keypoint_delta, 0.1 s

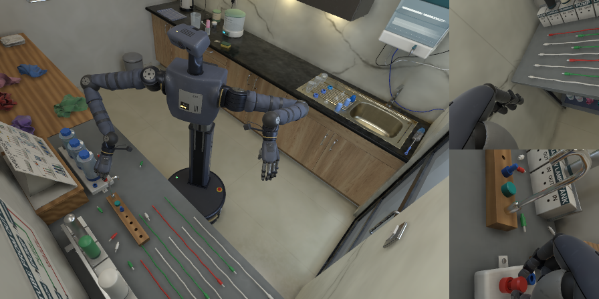R -533 1169 802, -34 94 -3, 8 0 -100, 6, tips 15 32 124, 15 63 125, 7 45 63, -10 43 56, -22 41 51. L 262 868 694, 0 100 0, -9 0 100, 96, tips 15 12 123, 21 -106 124, 4 -106 125, -13 -107 122, -28 -104 102. Base. Camera 2079, 8 74 67, 99 -11 0

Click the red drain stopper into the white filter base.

R499505500501500493499500506t501511497i502489497m500500500r500500500l501499500 L500500500 B500500500
